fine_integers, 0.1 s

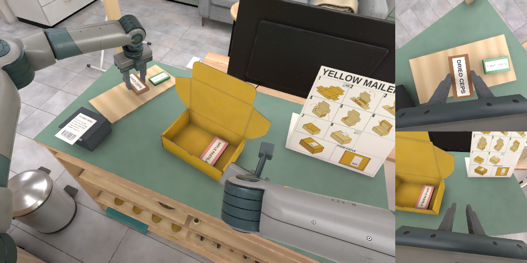R 563 -71 953, 64 1 -77, 2 -100 0, 30. L 702 531 866, 7 24 -97, 97 -25 0, 56. Base. Camera 247 -75 1490, 51 33 -79, 58 -81 4
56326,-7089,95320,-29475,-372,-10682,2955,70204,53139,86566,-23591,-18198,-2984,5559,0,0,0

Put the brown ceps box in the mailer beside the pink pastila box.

56280,-7091,95346,-29478,-372,-10685,2955,67365,47186,89230,-27228,-13072,-3406,4614,19,-7,-3
